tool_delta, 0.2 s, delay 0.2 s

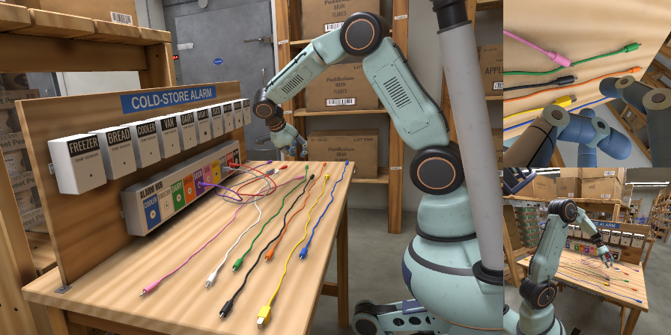R 136 281 1164, 40 81 43, 55 -58 60, 33, tips 0 28 103, 19 11 147, -20 11 147. Base. Camera 371, -2 26 97, 100 8 0

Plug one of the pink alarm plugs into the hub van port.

R500496509500492510501t500500499i499500500m500500499 B500500500
